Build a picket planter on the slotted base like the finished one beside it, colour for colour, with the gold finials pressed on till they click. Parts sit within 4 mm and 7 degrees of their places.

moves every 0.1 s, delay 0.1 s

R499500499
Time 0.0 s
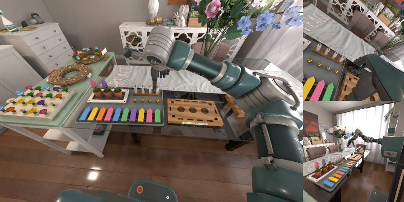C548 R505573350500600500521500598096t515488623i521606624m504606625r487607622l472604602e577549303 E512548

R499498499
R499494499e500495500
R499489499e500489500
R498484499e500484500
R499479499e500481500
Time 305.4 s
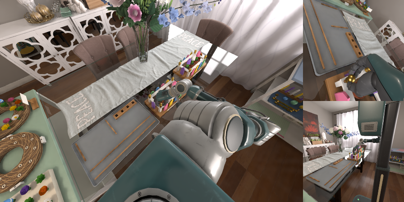C561 R515653335499600498401500514016t515531624i524562626m506563625r490543556l478542551e596595278 E454560

R500502499
R499503499
R499504499
R499506499
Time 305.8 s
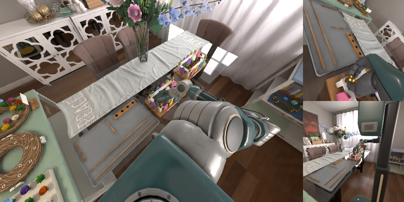C561 R515655335498600497401499514016t515531624i524562626m506563625r490543556l478542551e596596278 E454560

R499506499
hold
hold
hold
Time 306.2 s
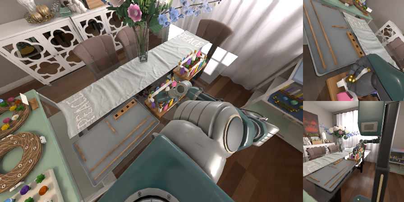C561 R515656335498600497401499514016t515531624i524562626m506563625r490543556l478542551e596596278 E454560

R499501500t500507498i499495499m500496499
R499502500t500501500i500499500m500499500
R499501499t500499500i500501500m500501500
R500497499t500499500i500502500m500502500
R501492499t500498500i500503500m500503500
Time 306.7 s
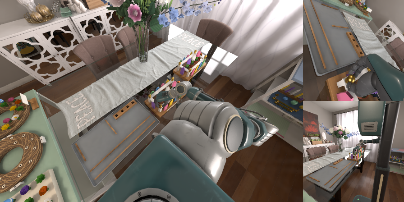C561 R515656335498600497401499514020t515529625i524564626m506564626r490543556l478542551e596596277 E454560

R503487499t500498500i500503500m500503500
R507488498t500495500i500505500m500505500r500500503l500499503
R511491498t500496500m500503500r500499504
R510497498i500502500m501501500r500497505l501498506
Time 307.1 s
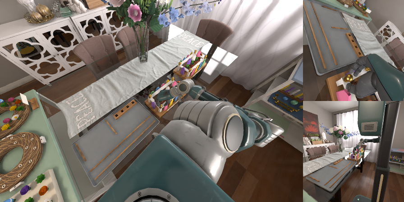C561 R518652334498600497401499514029t514525625i524569626m506569626r490542558l478541553e597594276 E454560

R507503499r500498505l500499503
R503508500t501500500r500500504l500500503
R501511499r500501503l500500502
R500514499m500501500r500500502
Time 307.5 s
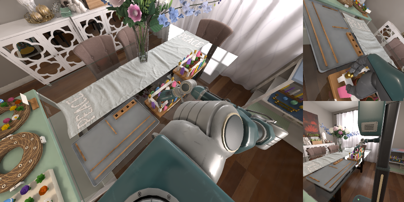C560 R519653335497600498401498514028t515524625i524569626m506567625r490541564l478540557e598594275 E454560

R501517499m500503501r500500502
Ri500501500l500500501
Rm500505502r500499501
R503510500m500506503r500499501
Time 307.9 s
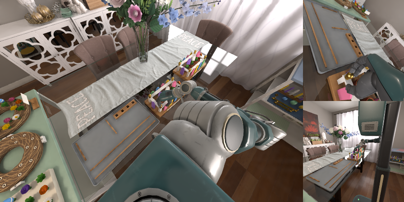C560 R519654336495600498401496514027t515524625i524567624m506565623r490541565l478540558e597595275 E454560

R503503499i499502501m500507503l501499501
R502498499
R499495499i499501501m500507503
R491495499
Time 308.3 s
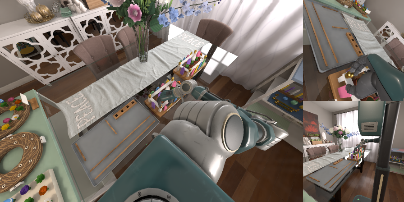C561 R520653334498600497401498514031t515524625i523570625m506571626r490540566l479539559e598593274 E454560

R485498500i500499500m500501500
R485505501m500497499
R490511501m500496499
R495513500m500497499
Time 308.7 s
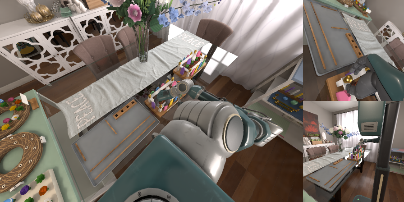C561 R515654335498600497401499514031t515524625i523569626m506571626r490540566l479539559e596595278 E454560

R498512499
hold
R499502499
hold
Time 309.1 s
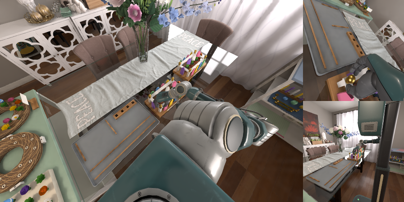C561 R515657335498600497401499514030t515524625i523569625m506569625r490540566l479539559e596597278 E454560

hold
Rt500506500i501495500m500495500
hold
Rt500506500i500495500m500495500
Rt500505500i500494500m500495500
Rt500501500i500494500m500499500
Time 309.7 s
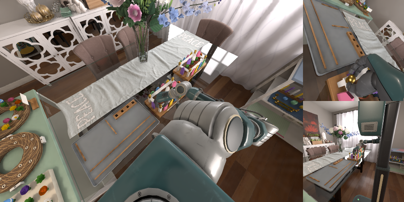C561 R515657335498600497401499514020t515529625i524564626m506565626r490540566l479539559e595597278 E454560

Ri500496500
Rt500508498i499498499m500497499r500500499
Rt501513496i499497498m500495498r500500497l500500498
Rl501500497
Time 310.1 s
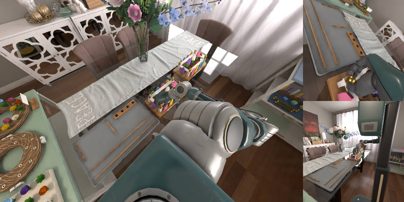C561 R515657335498600497401499514018t515530625i524562626m506564626r490540566l479539559e596597278 E454560

Rt501512497i499495499m500494498r500500497
R499499500i499494499r500500497l501501497
R499497500r500500497
R499496500i499494498r500500497l500500498
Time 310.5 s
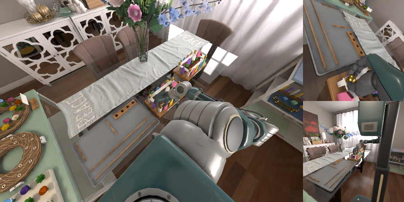C561 R515657335498600497401499514017t515531625i524562626m506564626r490540562l479540556e596597278 E454560

Rt501512497r500500497l500500498
R499498499l500500498
Rt501513496r500501497l500501498
Rl500501498
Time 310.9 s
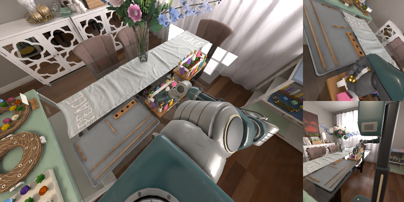C561 R515656335498600497401499514017t515531625i524562626m506564626r491540559l479540553e596596278 E454560

Rm500493497
Ri499494498r499501499l500501499
R500500499t501507499i499497499m500496499r500501500
R500502499t500501500i500501500m500500501r500500501l500500501
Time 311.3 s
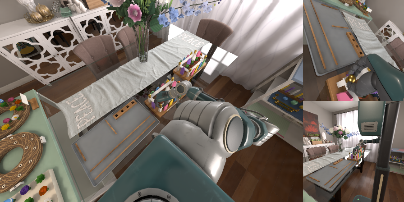C561 R515656335498600497401499514017t515531625i524562626m506563626r490541557l478541551e596596278 E454560

R499503499t500499500m500501500
Rt500499500i500502500m500502500r500499500
R499500500t500498499i500502500m500502499
Rt500498500i500503500m500503500
R499496500t500492500i500508500m500508500r500500502l500500502
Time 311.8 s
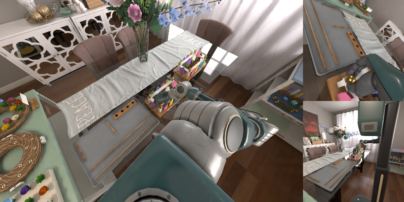C561 R515657335498600497401499514022t515528625i524565626m506566626r491540557l478541552e596596278 E454560

R499489499t500492500i500508500m500507500r500501505
R502482495l501498503
R507478488r500499504l501498503
R514479479r500499503l500500503e505495471
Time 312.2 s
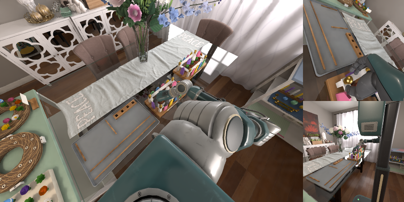C561 R515653334498600497401499514037t515521625i524572626m506573626r491541561l478541555e597595277 E454560

R520482471r500499503l500500503e496508450
R523487467e488515440
R522491467e484514442
R520495471t500501500r499501501l500500501e482511450
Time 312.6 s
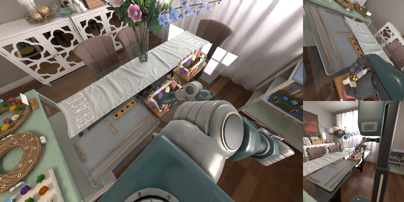C560 R524645322498600498401499514038t515520625i524573626m506573626r491540565l479539558e594598253 E454560

R517498475e482508458
R514502480e482507467
R510506485e485505476
R505506491e492502487
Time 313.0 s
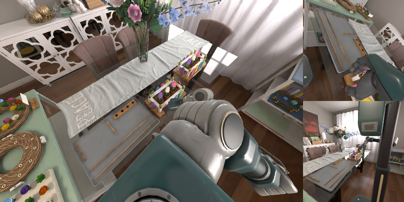C560 R531645313498600498401499514037t515521625i524573626m506573626r490540566l478540559e586601238 E454560

R502503496e498500496
hold
hold
R498500500
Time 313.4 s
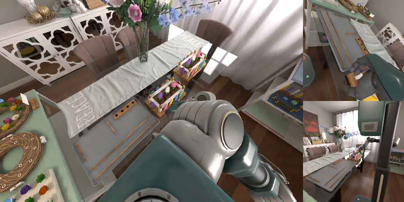C560 R533646311499600497401499514037t515521625i524573626m506573626r490540566l478540559e586601236 E454560

hold
hold
R498500500
hold
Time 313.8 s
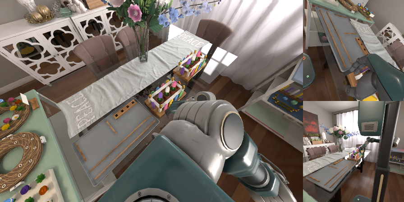C560 R533646311499600497401499514037t515521625i524573626m506573626r490540566l478540559e586601236 E454560

R498500500
hold
hold
hold
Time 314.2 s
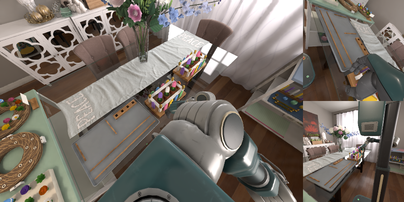C560 R532646311499600497401499514037t515521625i524573626m506573626r490540566l478540559e586601236 E454560

done
